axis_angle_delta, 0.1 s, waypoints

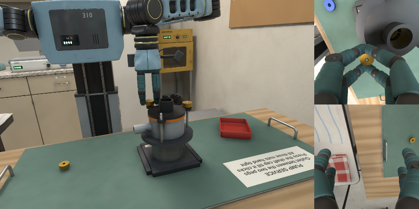R 471 -234 242, 0 0 -100, 0 100 0, 112, tips 19 -66 131, 19 66 131, -19 66 131, -19 -66 131. L 453 208 157, 0 0 -100, 99 -11 0, 0, tips 19 2 129, 19 -6 131, -19 -5 131, -19 3 129. Base. Camera 966 146 322, -93 15 -33, 17 98 -4

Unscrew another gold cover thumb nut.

right position: 0.1 0.0 -0.1; rotation: -0.12 -0.99 0.05 0.1
left position: 0.0 0.0 0.0; rotation: 0.00 0.00 1.00 34.0; thumb: 0.0 -3.0 -2.4; index: 0.0 4.5 -4.5; middle: 0.0 4.3 -4.3; ring: 0.0 -4.0 -4.0
base: 0.0 0.0 0.0
